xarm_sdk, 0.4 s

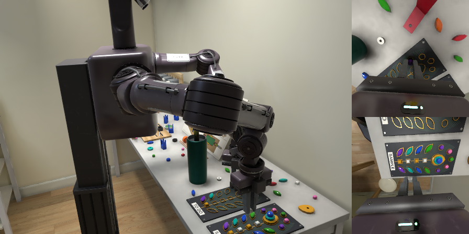R 376 -281 918, 0 1 -100, 96 29 0, 12. L 430 -20 840, 0 0 -100, 86 -51 0, 13. Base. Camera 96 -957 1460, 11 94 -33, 99 -13 -5
right.set_servo_cartesian([376.3, -280.6, 917.5, 180.0, -0.3, 107.1])
right.set_gripper_position(90)
left.set_servo_cartesian([429.5, -20.3, 839.5, -179.8, 0.0, 59.6])
left.set_gripper_position(100)
base.move(0.0, 0.0, 0.0)

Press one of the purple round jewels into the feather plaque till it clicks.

right.set_servo_cartesian([376.4, -280.4, 917.6, 179.9, -0.3, 107.1])
right.set_gripper_position(0)
left.set_servo_cartesian([429.8, -19.3, 821.9, -179.8, 0.0, 59.6])
left.set_gripper_position(0)
base.move(0.1, 0.1, 0.0)
